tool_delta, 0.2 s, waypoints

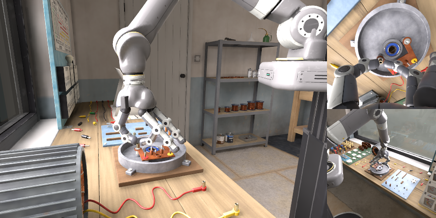R -73 234 564, 5 100 -2, 93 -5 -37, 9, tips 0 -17 158, 30 125 157, 0 15 160, -30 124 157. Base. Camera 286, 0 22 98, 100 0 0

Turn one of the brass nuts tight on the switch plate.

R499498500500502465500t500500501i500499501m500499500r500500500 B500500500
